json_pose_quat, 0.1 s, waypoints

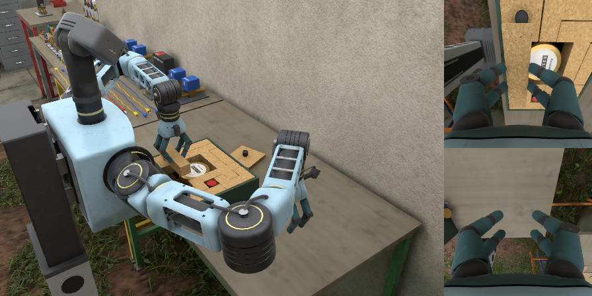R 402 -329 958, 0 0 -100, -1 -100 0, 44, tips 19 -31 131, 19 30 131, -19 30 131, -19 -31 131. L 309 121 954, 0 2 -100, 100 0 0, 30, tips 19 22 130, 19 -24 131, -19 -24 130, -19 23 130. Base. Camera -143 -898 1660, 45 72 -53, 84 -55 -3
{"right": {"position": [0.402, -0.329, 0.958], "rotation": [0.001, 1.000, -0.004, -0.001], "gripper": 0.044, "thumb": [0.019, -0.031, 0.131], "index": [0.019, 0.030, 0.131], "middle": [-0.019, 0.030, 0.131], "ring": [-0.019, -0.031, 0.131]}, "left": {"position": [0.309, 0.121, 0.954], "rotation": [0.005, -0.707, -0.707, -0.008], "gripper": 0.030, "thumb": [0.019, 0.022, 0.130], "index": [0.019, -0.024, 0.131], "middle": [-0.019, -0.024, 0.130], "ring": [-0.019, 0.023, 0.130]}, "base": [0.000, 0.000, 0.000]}

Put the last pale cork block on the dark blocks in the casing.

{"right": {"rotation": [0.000, 1.000, 0.000, -0.001], "gripper": 0.045, "middle": [-0.019, 0.029, 0.131], "ring": [-0.019, -0.030, 0.130]}, "left": {"position": [0.297, 0.092, 0.934], "rotation": [0.003, -0.706, -0.708, -0.001], "gripper": 0.016, "thumb": [0.019, 0.004, 0.123], "index": [0.019, 0.007, 0.117], "middle": [-0.019, 0.006, 0.117], "ring": [-0.019, -0.005, 0.118]}}
